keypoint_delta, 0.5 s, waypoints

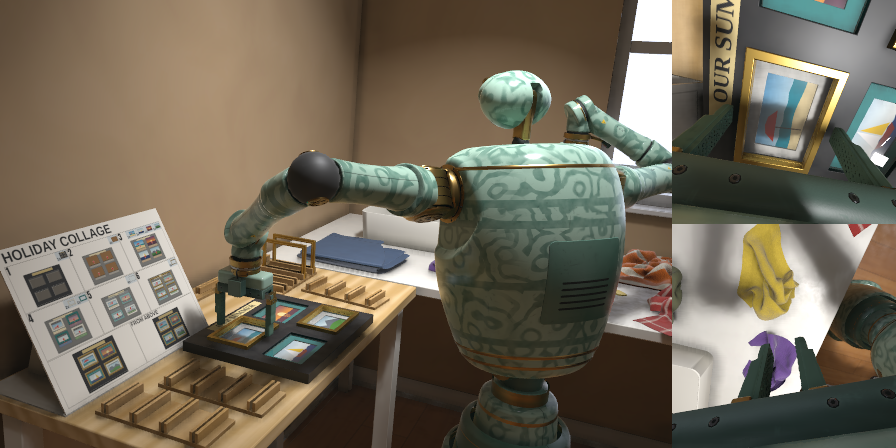R 668 299 1772, 0 100 -1, 11 -1 -99, 26. L -166 559 1308, 1 100 -1, 92 -1 -40, 110. Base. Camera 605, 1 24 97, 100 -6 0

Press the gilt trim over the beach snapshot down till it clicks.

R500500500501499500501499500 L500508499479502509520500493 B500500499
